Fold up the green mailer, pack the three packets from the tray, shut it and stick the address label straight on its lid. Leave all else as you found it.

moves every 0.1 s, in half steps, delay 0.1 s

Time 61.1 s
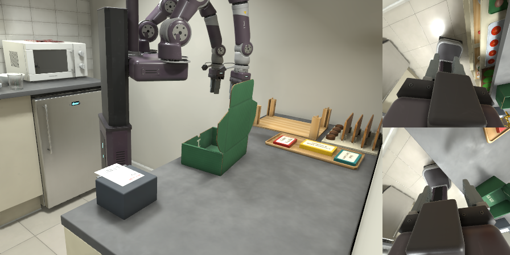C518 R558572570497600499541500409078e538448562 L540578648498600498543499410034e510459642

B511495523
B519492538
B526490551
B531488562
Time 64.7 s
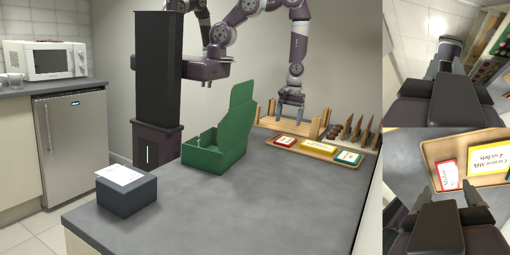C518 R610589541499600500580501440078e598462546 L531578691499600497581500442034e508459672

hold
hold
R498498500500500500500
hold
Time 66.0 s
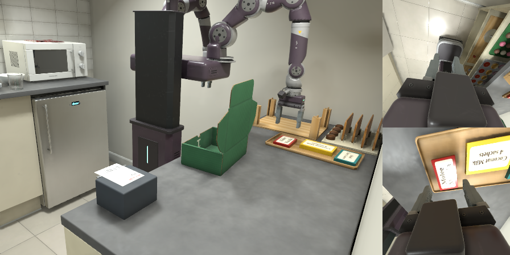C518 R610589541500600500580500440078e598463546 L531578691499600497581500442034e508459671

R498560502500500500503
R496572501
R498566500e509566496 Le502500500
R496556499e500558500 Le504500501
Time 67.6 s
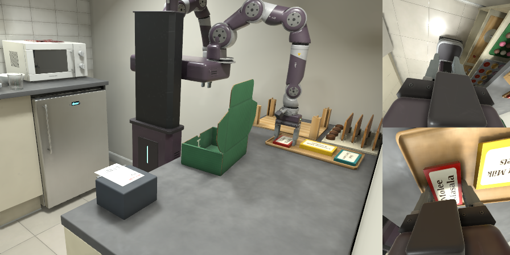C518 R610609541500600500580500440069e602482545 L531578691499600497581500442034e508458672

R498494500500500500500
R498478500
R502460498e502464500 Le500498500
R526454485e514458493 Le500500500
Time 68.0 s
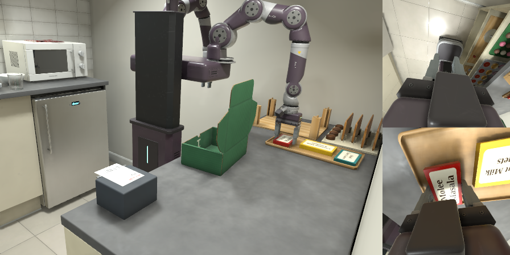C518 R610607541500600500580500440069e601481545 L531578691499600497581500442034e508459672

R557458468498502498500e515470489 Le498500500
R584472454498504498500
R603486445499504496500
R609492443499504496500
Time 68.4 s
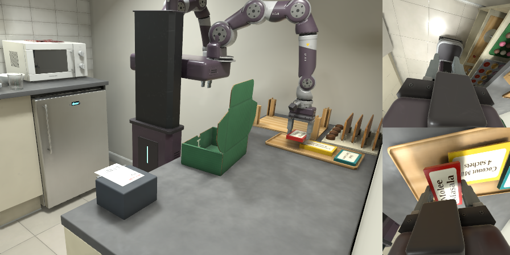C518 R627600532501600499579498438069e604476542 L531578691499600497581500442034e508459672

R610492441499504496500
R608492441497504495500
R610492441
R612492441497502493500
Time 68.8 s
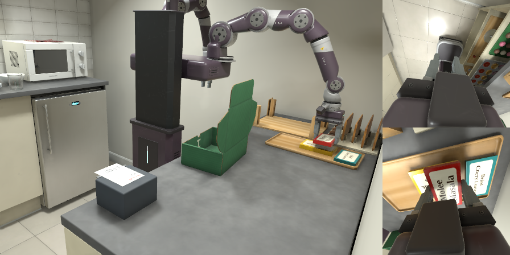C518 R651599520503600498577496436069e608488539 L531578691499600497581500442034e508459672

R603492444497504493500
R562496461
R516500483
R497498495
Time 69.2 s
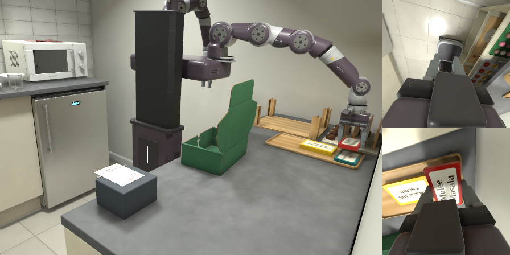C518 R665598511505600497576494435069e609502538 L531578691499600497581500442034e508459672

hold
hold
hold
hold
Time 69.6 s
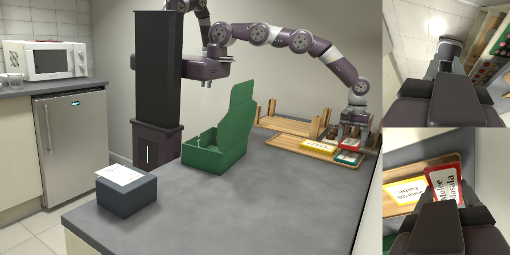C518 R665598511506600497576494435069e609502538 L531578691499600497581500442034e508459672

hold
R484508480
R472522461
R474530463
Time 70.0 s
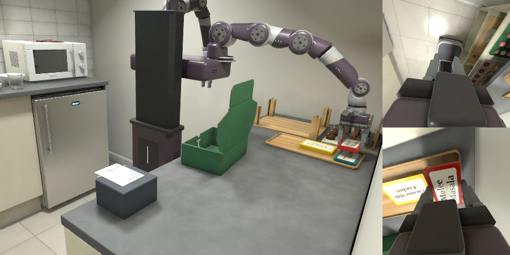C518 R663600509506600497576494435069e608503537 L531578691499600497581500442034e508459672

R483528478
R490518491
R495506497500500500512
hold
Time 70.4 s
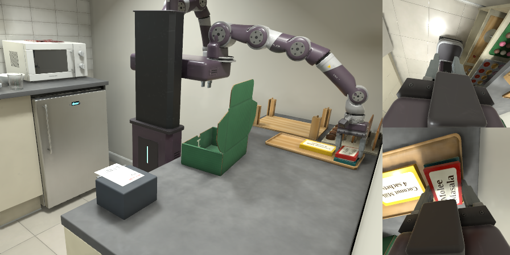C518 R660606504505600497576494435073e606509533 L531578691499600497581500442034e508459672

hold
hold
hold
R494510499
R493520496
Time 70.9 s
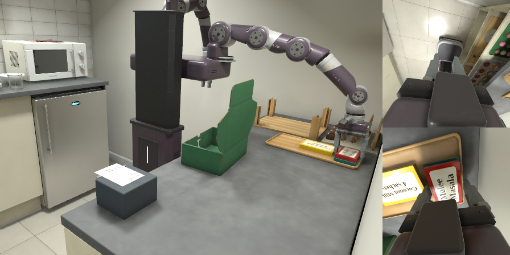C518 R660606504506600497576494435081e606510533 L531578691499600497581500442034e508459672

R493516496
R497506497498500498497
hold
R496498501500500500497
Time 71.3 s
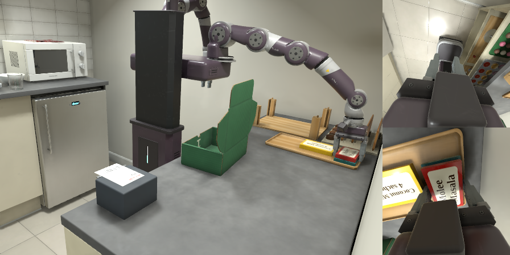C518 R660609504506600497576493435078e606512533 L531578691499600497581500442034e508459672

hold
R498496502500500500497
hold
R498494500
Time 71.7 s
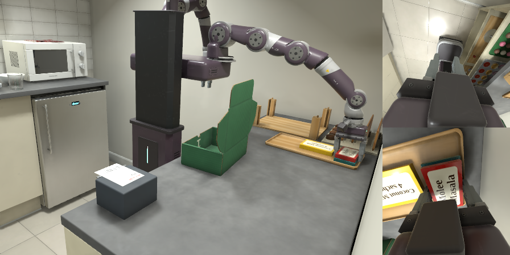C518 R660609504506600497576493435074e606512533 L531578691499600497581500442034e508459672

R496476499
R496458501500504500500
R490452510502528500500
R483462521504554501500
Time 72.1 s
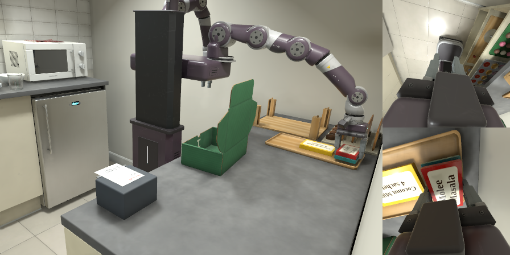C518 R660605504506600496575493434074e606507533 L531578691499600497581500442034e508459672

R480474526504574501500
R476486532504584501500
R478492532506586501500
R478494532506588501500
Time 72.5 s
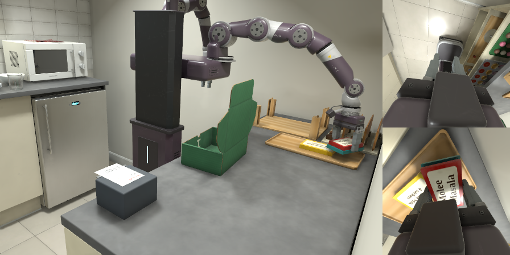C518 R656599510504600496527495404074e607494536 L531578691499600497581500442034e508459672

R476494532506588501500
R476494532506588501500
R476492533506588501500
R478494532504582501500
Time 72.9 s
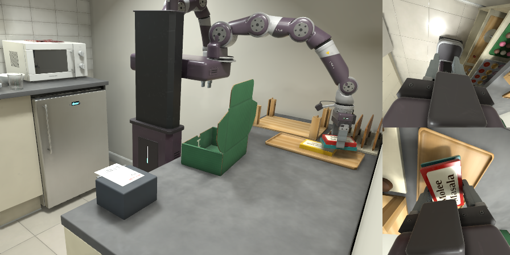C518 R651599517501600499463499407074e607489538 L531578691499600497581500442034e508459672

R483496521504552501500
R490498510502518500500
hold
hold
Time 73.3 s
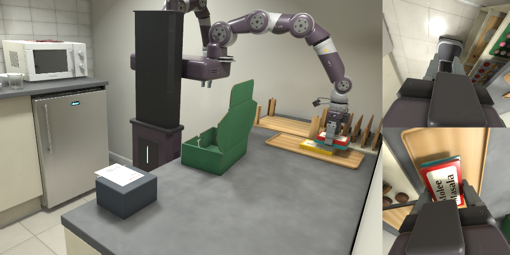C518 R649598521500600500436500423074e607487539 L531578691499600497581500442034e508459672

hold
hold
R473502519
R451510536
R451520534
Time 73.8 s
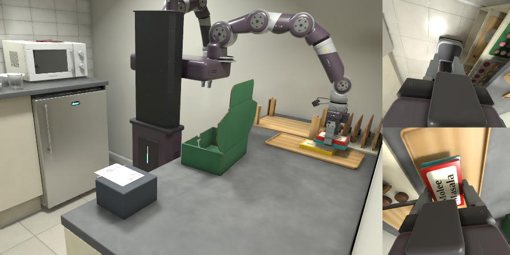C518 R646599523500600500437500423074e607485541 L531578691499600497581500442034e508459672

R466524523
R481518512
R493506503500500500520
R498498500
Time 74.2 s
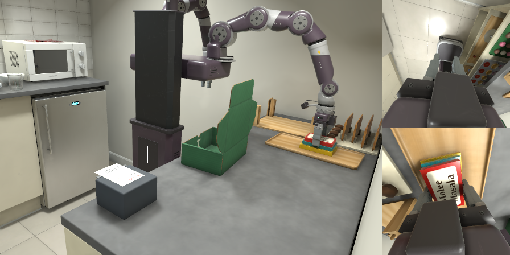C518 R640603528500600500437500423074e607486542 L531578691499600497581500442034e508459672

hold
hold
R496500499
R498510500
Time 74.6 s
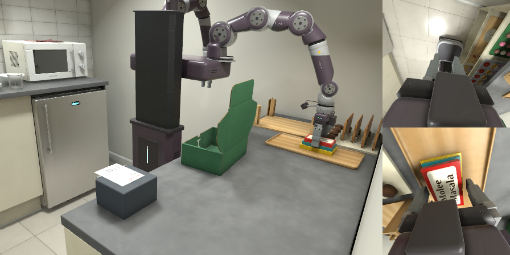C518 R640603528500600500437500423094e607486542 L531578691499600497581500442034e508459672

R498520500
R498524500
R496524499
R496514499
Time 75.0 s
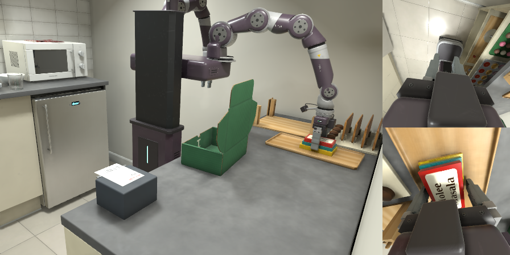C518 R640608528500600500437500423094e608490541 L531578691499600497581500442034e508459672

R498504500500500500497
hold
R498498500500500500497
hold
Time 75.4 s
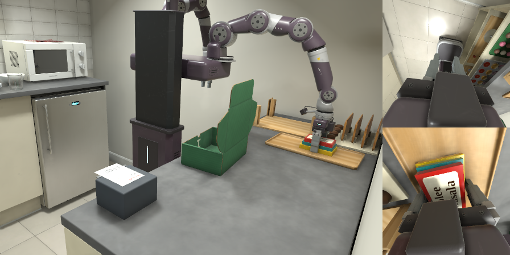C518 R640610528500600500437500423091e608491541 L531578691499600497581500442034e508459672

R498498500500500500497
hold
R496496499500500500497
hold
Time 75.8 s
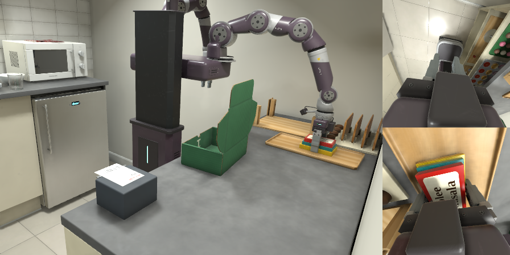C518 R640610528500600500437500423084e608491541 L531578691499600497581500442034e508459672

R498494500
R498478500
R498458502
R491430510500498498500
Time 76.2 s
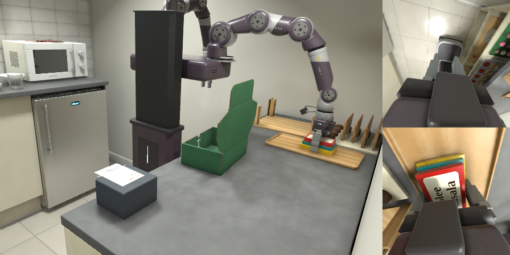C518 R640607528500600500437500423084e607488542 L531578691499600497581500442034e508459672

R487406520500496500500
R480392532500492500500
R474390543502490500500
R467394554502488500500
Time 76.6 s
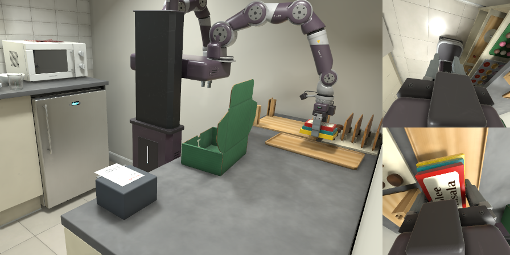C518 R638591531501600499439500421084e604473545 L531578691498600497581500442034e508459672

R461404565502484502500
R453430582500480502500
R445456596500478502500
R441476606502476502500
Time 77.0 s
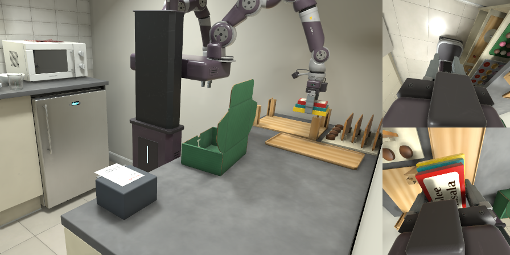C518 R630571548501600499450500413084e595451558 L531578691499600497581500442034e508459672

R441488607502474500500
R438492609502472500500
R437494607502474502500
R436492609502474502500
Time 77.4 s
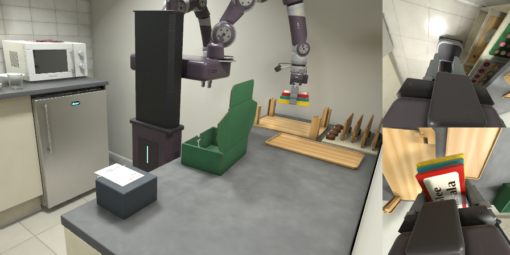C518 R618568570501600499467500406084e590446573 L531578691499600497581500442034e508459672

R436492610502474500500
R438492611502474500500
R436492610502474500500
R438492609502472500500
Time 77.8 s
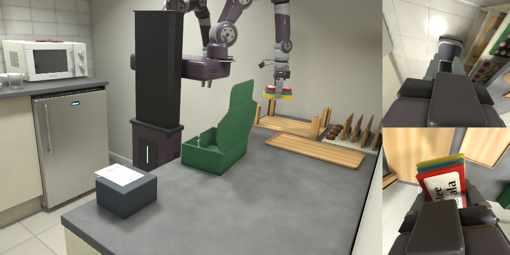C518 R607567590500600499483499402084e585443585 L531578691499600497581500442034e508458672

R436492609502472502500
R436492609502474502500
R438492609504474501500
R436492609504474501500
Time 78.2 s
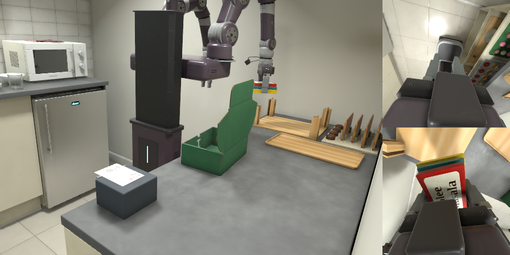C518 R593566616501600499504499400084e574442604 L531578691499600497581500442034e508458672

R440492601502476502500
R461494565502484502500
R484496525
hold
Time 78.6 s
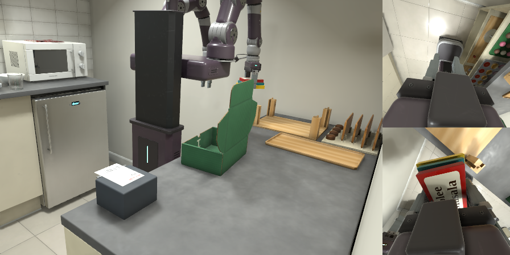C518 R584565633500600499518499402084e567443611 L530578691499600497581499442034e508458672

hold
hold
hold
B499500497
